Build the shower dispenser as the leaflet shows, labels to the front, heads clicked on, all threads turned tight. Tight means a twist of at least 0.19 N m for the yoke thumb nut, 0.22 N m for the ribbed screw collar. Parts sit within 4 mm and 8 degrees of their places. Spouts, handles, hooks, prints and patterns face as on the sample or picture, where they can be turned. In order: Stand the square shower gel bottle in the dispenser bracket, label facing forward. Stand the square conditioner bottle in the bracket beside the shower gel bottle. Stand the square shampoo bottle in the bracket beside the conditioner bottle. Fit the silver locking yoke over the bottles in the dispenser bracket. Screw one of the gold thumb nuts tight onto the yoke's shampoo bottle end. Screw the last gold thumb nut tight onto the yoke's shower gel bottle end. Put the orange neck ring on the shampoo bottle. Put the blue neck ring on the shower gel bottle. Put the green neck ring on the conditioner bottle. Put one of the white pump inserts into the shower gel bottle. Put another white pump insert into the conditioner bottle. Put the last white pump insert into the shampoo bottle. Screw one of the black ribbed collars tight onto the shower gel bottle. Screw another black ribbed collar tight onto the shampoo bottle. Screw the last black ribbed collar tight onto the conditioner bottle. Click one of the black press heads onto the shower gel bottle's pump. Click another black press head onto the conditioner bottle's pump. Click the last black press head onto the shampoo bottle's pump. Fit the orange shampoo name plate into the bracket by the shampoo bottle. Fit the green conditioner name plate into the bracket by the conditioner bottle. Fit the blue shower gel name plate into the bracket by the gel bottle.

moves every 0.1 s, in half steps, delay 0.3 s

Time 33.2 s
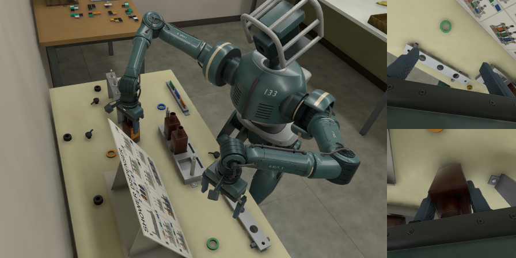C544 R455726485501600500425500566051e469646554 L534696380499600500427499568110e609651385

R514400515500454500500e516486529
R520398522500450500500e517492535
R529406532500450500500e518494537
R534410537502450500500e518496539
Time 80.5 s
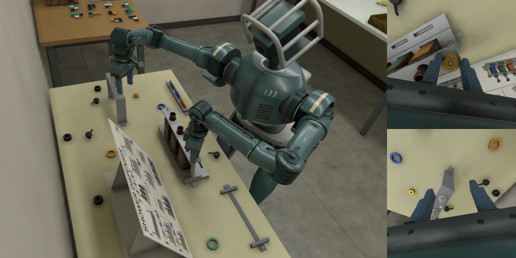C544 R448691502500600500460500408062e469667567 L517713438499600501489501401034e579667395

L500500500500398500500
L500500500498400500500
L500500500498400500500e504488499
L500500500500398500500
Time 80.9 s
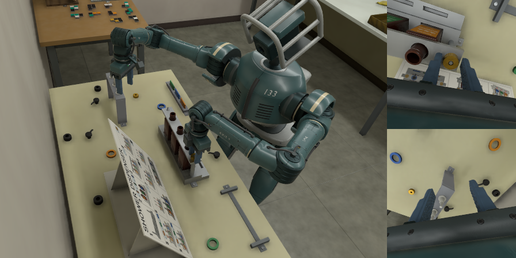C544 R448691502500600500460500408062e469667567 L517713438499600501560501420034e580666395

L500498500500398500500
L500500500500398500500
L500500500500398500500e504488499
L500500500500398500500
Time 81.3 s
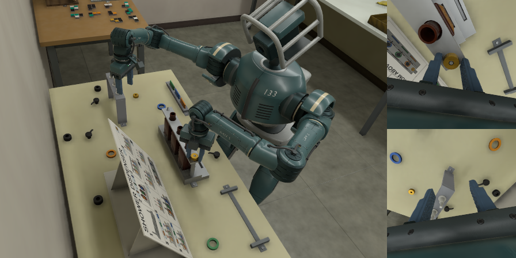C544 R448691502500600500460500408062e469667567 L517713438499600501598501483034e580664395

L500500500500398500500
L500500502500398500500
L500500500500400500500e500488502
L500500500500398500500
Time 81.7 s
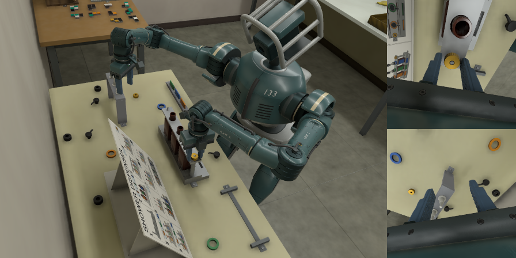C544 R448691502500600500460500408062e469667567 L517713438499600500583500555034e580663395

L500500500500398500500
L500500500500400500500
L500500500500400500500e502486501
L500500500500398502500
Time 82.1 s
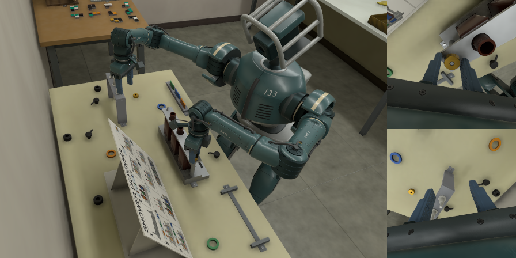C544 R448691502500600500460500408062e469667567 L517713438500600501514499599034e580661396

L500500500500414500500
L500500500500454500500
hold
L500500500500498500500
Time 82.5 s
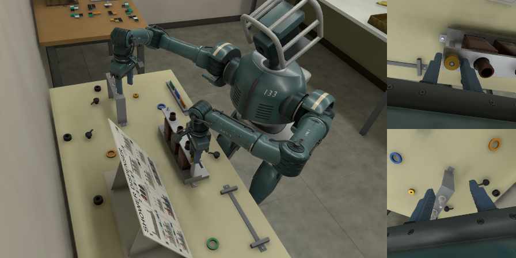C544 R448691502500600500460500408062e469667567 L517713438499600501446499584034e581658396

hold
hold
L500500500500500500466
hold
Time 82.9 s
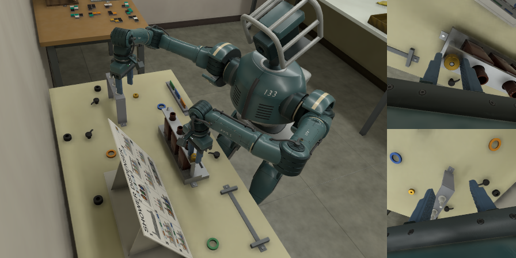C544 R448691502500600500460500408062e469667567 L517713438499600501440499580034e581658396

hold
hold
L502500500500512500500
L502500500500538500500
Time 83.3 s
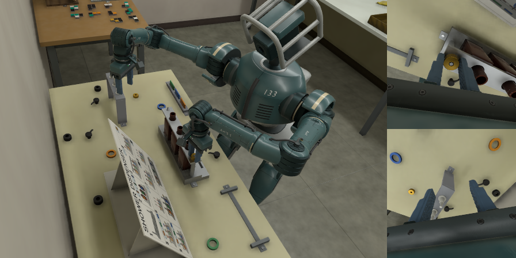C544 R448691502500600500460500408062e469667567 L517713438499600501440499580026e581658396

L502500500500560500500
L502500500500568500500
L501500498500570500500e498502500
L501500498500570500500
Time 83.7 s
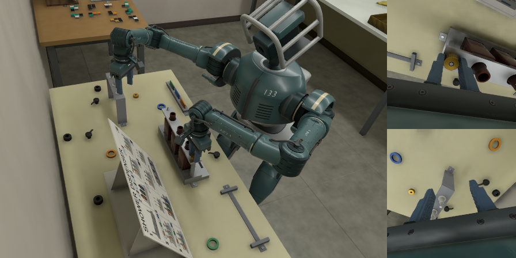C544 R448691502500600500460500408062e469667567 L517713438499600501462499592026e580660396

L501500498500570500500
L501500498500572500500
L501500498500572500500
L501500498500570500500e500502500
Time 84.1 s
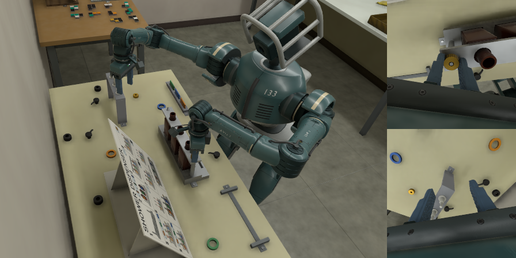C544 R448691503500600500460500408062e469667567 L517713438499600501519499598026e580661396

L501500498500570500500
L501500498500570500500
L501500498500570500500
L501500498500570500500
